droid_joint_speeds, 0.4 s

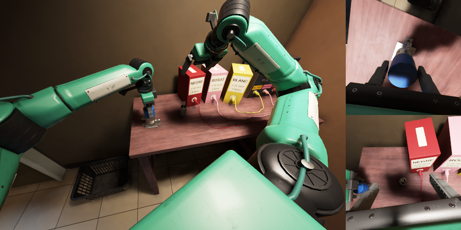R joints 90 77 -47 130 -97 105 57, 468 -401 284, 59 -12 -80, -20 -98 0, 110. L joints 96 -9 -87 71 -85 93 157, 549 -193 94, 0 0 -100, 98 -22 0, 62. Torso joints 529. Head -34 43. Camera 123 -49 475, 60 -41 -69, -56 -83 0

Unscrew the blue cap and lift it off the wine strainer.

[0.00, 0.00, 0.00, 0.00, 0.00, 0.00, 0.00, 0.00, -0.03, 0.00, 0.02, 0.01, -0.04, 0.02, -1.85, 0.44, 0.000, 0.00, 0.00]
